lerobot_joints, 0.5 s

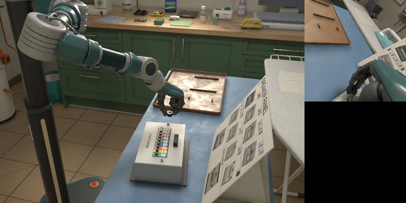R joints 76 121 -106 126 -113 27 -162, 297 -447 126, 0 0 -100, 100 -5 0, 18, tips 15 30 124, 24 63 125, 5 63 125, -10 43 56, -22 42 51. Torso joints 796. Base. Camera -201 -1265 695, 41 78 -48, 88 -47 -1
{"j1.pos": 76.4, "j2.pos": 120.7, "j3.pos": -105.9, "j4.pos": 125.8, "j5.pos": -113.2, "j6.pos": 27.4, "j7.pos": -161.7, "grip.pos": 18, "thumb_x.pos": 15.4, "thumb_y.pos": 30.1, "thumb_z.pos": 124.2, "index_x.pos": 24.4, "index_y.pos": 63.0, "index_z.pos": 125.4, "middle_x.pos": 5.5, "middle_y.pos": 62.5, "middle_z.pos": 124.8, "ring_x.pos": -10.1, "ring_y.pos": 42.8, "ring_z.pos": 55.6, "little_x.pos": -21.9, "little_y.pos": 42.0, "little_z.pos": 50.8, "t1.pos": 796.3, "forward.pos": 0.0, "left.pos": 0.0, "turn_left.pos": 0.0}

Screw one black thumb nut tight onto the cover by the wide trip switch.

{"j1.pos": 47.8, "j2.pos": 120.2, "j3.pos": -91.0, "j4.pos": 123.2, "j5.pos": -103.0, "j6.pos": 9.9, "j7.pos": -168.9, "grip.pos": 3, "thumb_x.pos": 15.7, "thumb_y.pos": 41.6, "thumb_z.pos": 121.0, "index_x.pos": 22.8, "index_y.pos": 55.4, "index_z.pos": 122.5, "middle_x.pos": 5.5, "middle_y.pos": 57.5, "middle_z.pos": 122.7, "ring_x.pos": -10.3, "ring_y.pos": 43.0, "ring_z.pos": 55.4, "little_x.pos": -21.3, "little_y.pos": 41.5, "little_z.pos": 51.2, "t1.pos": 795.3, "forward.pos": 0.0, "left.pos": 0.0, "turn_left.pos": 0.0}
